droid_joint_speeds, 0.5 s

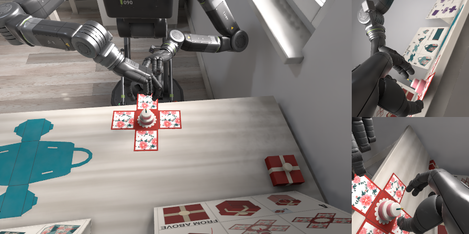R joints 94 28 -77 94 91 -56 -33, 542 23 100, 31 9 -95, -3 100 8, 52, tips 15 13 125, 24 80 126, 6 80 126, -10 40 66, -22 39 60. L joints 30 43 -66 139 -43 -52 44, 423 46 32, 84 -10 -53, -36 62 -69, 52, tips 15 -13 124, 24 -81 125, 6 -80 125, -10 -40 66, -22 -39 60. Torso joints 182. Base. Camera 979 68 638, -55 8 -83, 7 100 6

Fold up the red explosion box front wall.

[-0.02, 0.28, -0.05, 0.39, -0.50, 0.14, 0.62, 0.37, 0.001, -0.005, 0.000, 0.000, 0.009, 0.000, 0.000, 0.007, 0.000, 0.000, 0.000, 0.000, 0.000, 0.000, 0.000, -0.19, 0.00, 0.10, -0.08, -0.34, 0.18, 0.37, 0.52, 0.001, -0.009, -0.001, 0.000, 0.003, 0.001, 0.000, 0.005, 0.000, 0.000, -0.002, -0.001, 0.000, 0.000, -0.002, 0.000, 0.000, 0.000, 0.000]
